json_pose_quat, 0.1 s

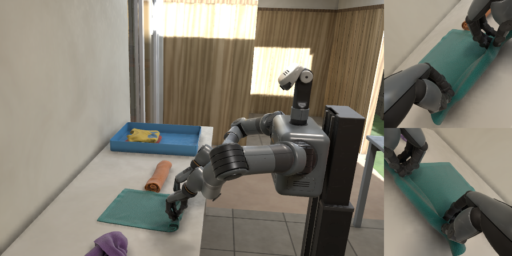R 495 -98 847, -3 0 -100, 97 23 -3, 1, tips 19 42 122, 25 60 125, 6 60 125, -13 53 121. L 497 71 849, -4 0 -100, -95 31 4, 0, tips 17 -50 119, 24 -56 124, 6 -55 123, -13 -51 121. Base. Camera 332 1263 1605, 9 -95 -30, -99 -11 3
{"right": {"position": [0.495, -0.098, 0.847], "rotation": [0.011, -0.622, -0.783, 0.009], "gripper": 0.001, "thumb": [0.019, 0.042, 0.122], "index": [0.025, 0.060, 0.125], "middle": [0.006, 0.060, 0.125], "ring": [-0.013, 0.053, 0.121]}, "left": {"position": [0.497, 0.071, 0.849], "rotation": [0.016, 0.586, -0.810, -0.013], "gripper": 0.000, "thumb": [0.017, -0.050, 0.119], "index": [0.024, -0.056, 0.124], "middle": [0.006, -0.055, 0.123], "ring": [-0.013, -0.051, 0.121]}, "base": [0.000, 0.000, 0.000]}

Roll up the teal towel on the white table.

{"right": {"position": [0.495, -0.099, 0.847], "rotation": [0.013, -0.622, -0.783, 0.011], "gripper": 0.000, "thumb": [0.022, 0.068, 0.108], "index": [0.023, 0.039, 0.116], "middle": [0.006, 0.048, 0.120]}, "left": {"position": [0.497, 0.071, 0.848], "rotation": [0.015, 0.586, -0.810, -0.013], "thumb": [0.021, -0.069, 0.109], "index": [0.022, -0.038, 0.116], "middle": [0.006, -0.049, 0.120]}}
